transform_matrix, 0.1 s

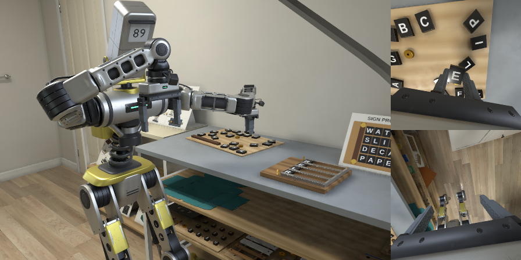R 385 -119 307, 0 0 -100, 0 -100 0, 110. L 122 675 85, 0 1 -100, 90 -44 0, 33. Base. Camera 1125 -717 519, -69 68 -24, 71 70 -4
right matrix: 1.000 -0.001 0.001 0.385 -0.001 -1.000 -0.001 -0.119 0.001 0.001 -1.000 0.307; gripper: 0.110
left matrix: 0.441 0.897 0.000 0.122 0.897 -0.441 0.008 0.675 0.007 -0.004 -1.000 0.085; gripper: 0.033
base: 0.000 0.000 0.000

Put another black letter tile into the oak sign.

right matrix: 1.000 -0.001 0.000 0.386 -0.001 -1.000 0.000 -0.120 0.000 0.000 -1.000 0.307
left matrix: 0.373 0.928 -0.001 0.179 0.928 -0.373 -0.001 0.654 -0.002 -0.001 -1.000 0.085; gripper: 0.025
